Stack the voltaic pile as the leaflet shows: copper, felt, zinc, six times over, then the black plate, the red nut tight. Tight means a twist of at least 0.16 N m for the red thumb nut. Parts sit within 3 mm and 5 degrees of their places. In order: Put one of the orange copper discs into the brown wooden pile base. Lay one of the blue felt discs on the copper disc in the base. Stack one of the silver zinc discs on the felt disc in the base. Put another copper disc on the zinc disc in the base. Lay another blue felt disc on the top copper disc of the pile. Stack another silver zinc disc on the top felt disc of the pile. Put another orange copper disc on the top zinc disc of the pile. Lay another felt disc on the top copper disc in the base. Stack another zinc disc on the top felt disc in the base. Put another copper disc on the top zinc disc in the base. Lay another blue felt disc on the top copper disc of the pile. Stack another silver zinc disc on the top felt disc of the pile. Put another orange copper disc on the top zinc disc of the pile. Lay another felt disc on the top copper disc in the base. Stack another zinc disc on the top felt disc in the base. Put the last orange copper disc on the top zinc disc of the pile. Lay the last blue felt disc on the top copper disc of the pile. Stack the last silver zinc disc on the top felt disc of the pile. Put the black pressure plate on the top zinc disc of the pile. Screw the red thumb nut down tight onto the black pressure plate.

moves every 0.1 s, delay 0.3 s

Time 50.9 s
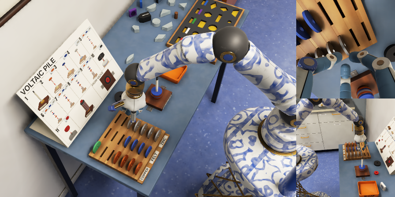C555 R477773416495600501495498600014t500485647i513507647m487507647e545663402

hold
hold
hold
hold
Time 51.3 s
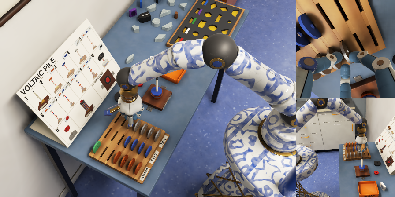C555 R477777416500600500496500600014t500485647i513507647m487507647e542668402

R500504501t500505500i495497500m504498500
R500508501
R500506500t500505500i495497500m505498500
Rt500501500i498499499m501500500
Rt500505497i491495494m507496496
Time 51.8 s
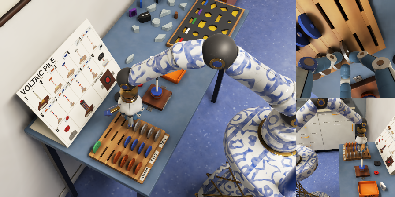C555 R477778416500600500496500600013t500486647i513507647m487507647e542668402

Rt500510494i483491489m514493491
Rt500514492i479488486m518490488
Rm515494490
Ri480487486m515494490
